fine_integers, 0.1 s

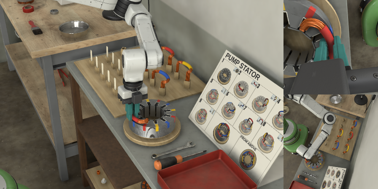R 510 -381 89, -4 1 -100, -99 12 4, 14. Base. Camera -132 -1470 1007, 44 71 -55, 84 -54 -1
51015,-38133,8864,20703,-23299,-463,1394,0,0,0

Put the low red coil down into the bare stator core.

51028,-38139,8831,20705,-23312,-463,2794,-1,-2,-2
